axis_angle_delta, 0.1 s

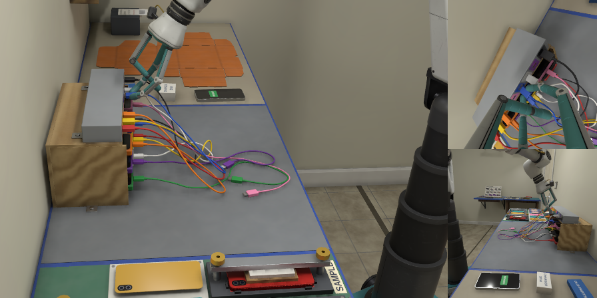R 650 -387 1038, 51 -15 -84, -79 30 -54, 43, tips 0 53 154, 12 9 199, -13 9 199. Base. Camera 1068 762 1596, -44 -74 -50, -87 48 5

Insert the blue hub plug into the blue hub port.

position: 0.7 -0.3 0.0; rotation: -0.33 -0.93 -0.16 0.5; gripper: 2.8; index: -1.6 -0.9 -0.6; middle: 1.7 -0.9 -0.6
base: 0.0 0.0 0.0
